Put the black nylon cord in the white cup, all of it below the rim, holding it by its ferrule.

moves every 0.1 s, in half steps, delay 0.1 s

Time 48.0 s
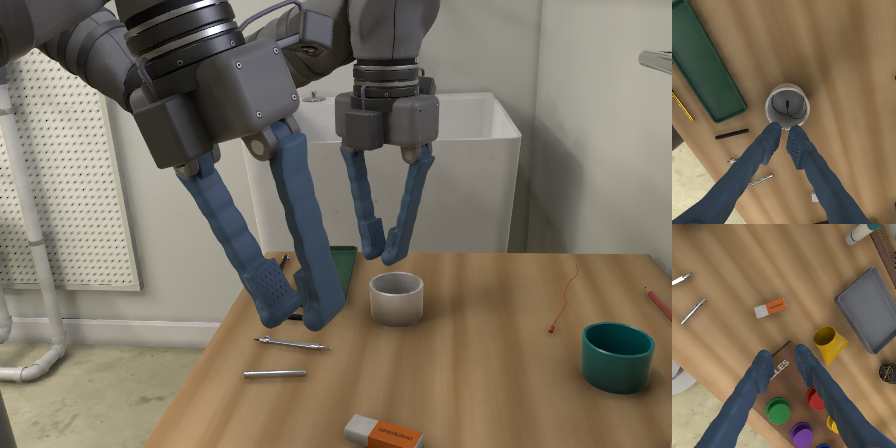C521 R494551338530595496575474440025e418516285 L512567397497600499575502434008e447526442

hold
hold
L497488503496498492540
L494474506493498485540
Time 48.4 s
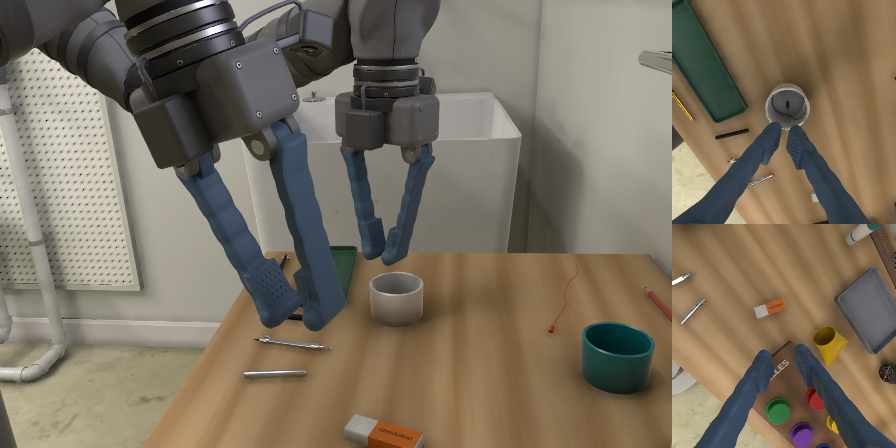C521 R494551338530595496575474440025e418516285 L512567397497600499575501434008e447526442

L488456509487498476540e485548548
L484444509485500469540
L479436512482500466540
L477434511482500466534
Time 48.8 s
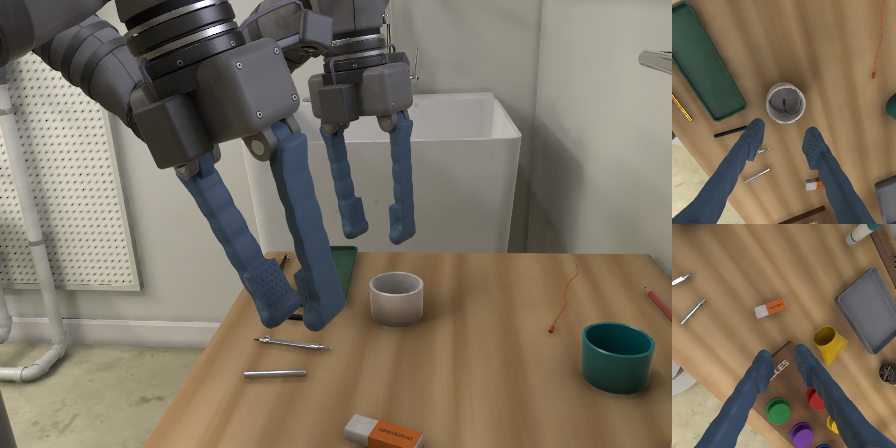C521 R494551338530595496575474440025e418516285 L510559398512599492575485436048e445533448

L481444510485500471500
L487456508488500479500
L494474504494500487500
hold
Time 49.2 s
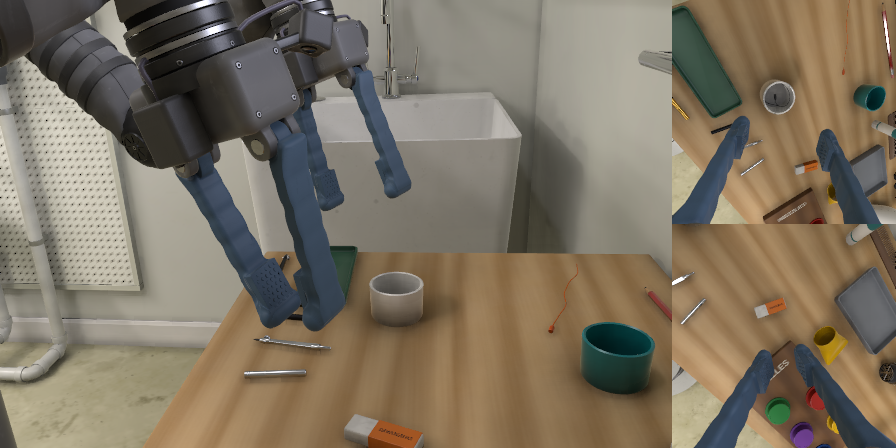C521 R494551338530595496575474440025e418516285 L507550400529594483571467438079e440540453

hold
L500500500
hold
hold
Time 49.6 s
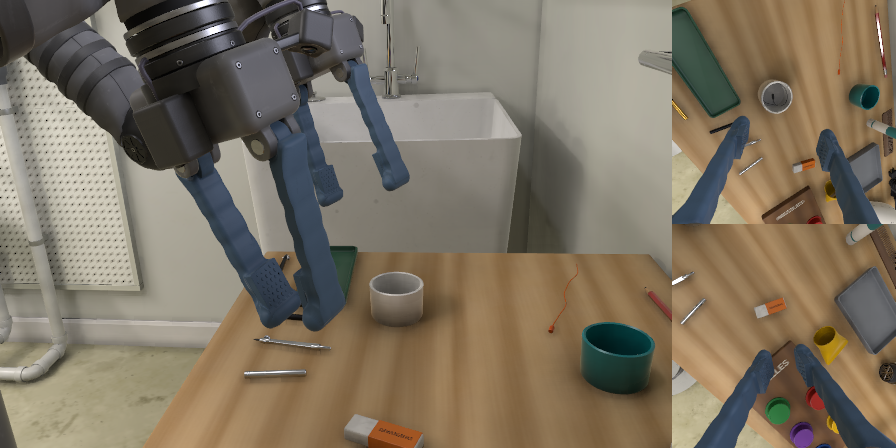C521 R494551338530595496575474440025e418516285 L507549400530594483571466438079e439541454

hold
hold
hold
hold
